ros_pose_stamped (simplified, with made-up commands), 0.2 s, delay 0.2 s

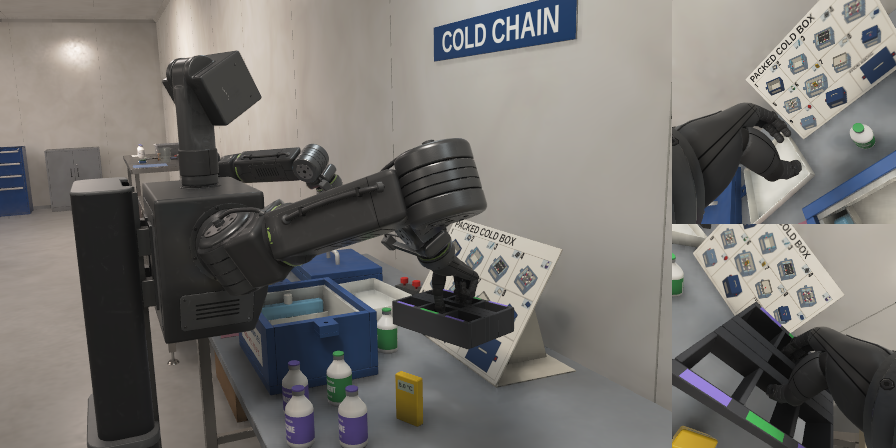R 464 -121 192, -1 0 -100, 95 32 -1, 31, tips 13 16 104, 19 60 105, 5 60 105, -8 36 47, -18 35 43. L 446 294 258, 0 0 -100, -100 0 0, 34, tips 12 -16 104, 20 -62 105, 5 -63 105, -8 -34 55, -18 -33 50. Base. Camera -101 -1082 563, 34 92 -18, 94 -35 -4
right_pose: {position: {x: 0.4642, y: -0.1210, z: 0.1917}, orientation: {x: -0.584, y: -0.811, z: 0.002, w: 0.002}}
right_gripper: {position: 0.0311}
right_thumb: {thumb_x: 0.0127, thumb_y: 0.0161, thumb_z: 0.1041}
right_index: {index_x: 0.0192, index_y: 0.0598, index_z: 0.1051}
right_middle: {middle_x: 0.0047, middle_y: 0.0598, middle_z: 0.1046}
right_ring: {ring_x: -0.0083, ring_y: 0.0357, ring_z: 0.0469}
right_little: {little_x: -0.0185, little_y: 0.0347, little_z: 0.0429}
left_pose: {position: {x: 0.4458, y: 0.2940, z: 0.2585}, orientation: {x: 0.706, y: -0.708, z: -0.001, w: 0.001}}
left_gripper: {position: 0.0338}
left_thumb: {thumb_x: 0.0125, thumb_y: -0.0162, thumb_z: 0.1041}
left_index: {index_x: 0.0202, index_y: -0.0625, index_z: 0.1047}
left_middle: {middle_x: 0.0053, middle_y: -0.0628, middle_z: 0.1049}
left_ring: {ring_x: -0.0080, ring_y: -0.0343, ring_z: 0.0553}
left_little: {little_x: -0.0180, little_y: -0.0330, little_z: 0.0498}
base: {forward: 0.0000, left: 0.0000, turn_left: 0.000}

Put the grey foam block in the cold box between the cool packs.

right_pose: {position: {x: 0.4410, y: -0.0856, z: 0.2056}, orientation: {x: -0.696, y: -0.718, z: 0.001, w: 0.000}}
right_gripper: {position: 0.0161}
right_thumb: {thumb_x: 0.0140, thumb_y: 0.0356, thumb_z: 0.0993}
right_index: {index_x: 0.0184, index_y: 0.0497, index_z: 0.1028}
right_middle: {middle_x: 0.0045, middle_y: 0.0508, middle_z: 0.1017}
right_ring: {ring_x: -0.0083, ring_y: 0.0356, ring_z: 0.0467}
right_little: {little_x: -0.0179, little_y: 0.0340, little_z: 0.0436}
left_pose: {position: {x: 0.4458, y: 0.2945, z: 0.2584}, orientation: {x: 0.706, y: -0.708, z: -0.001, w: 0.001}}
left_gripper: {position: 0.0339}
left_thumb: {thumb_x: 0.0126, thumb_y: -0.0164, thumb_z: 0.1041}
left_index: {index_x: 0.0202, index_y: -0.0623, index_z: 0.1046}
left_middle: {middle_x: 0.0053, middle_y: -0.0627, middle_z: 0.1049}
left_ring: {ring_x: -0.0080, ring_y: -0.0343, ring_z: 0.0554}
left_little: {little_x: -0.0178, little_y: -0.0330, little_z: 0.0498}
base: {forward: 0.0001, left: -0.0001, turn_left: 0.000}
